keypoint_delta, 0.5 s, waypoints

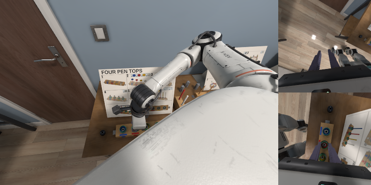R -27 494 176, -15 99 -2, -11 0 99, 31. L -491 260 -85, 0 100 0, 76 0 65, 30. Base. Head -34 51. Camera 567, 0 77 63, 100 0 0

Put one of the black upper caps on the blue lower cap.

R501382552485501496510500522 L500500500 B500500500 E500500
